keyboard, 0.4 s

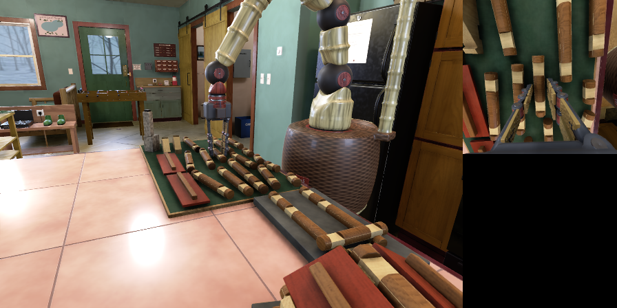R -47 294 983, 1 100 0, 94 -1 34, 33. Camera 331, 0 30 95, 100 -1 0

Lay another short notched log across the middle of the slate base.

> f2 x33
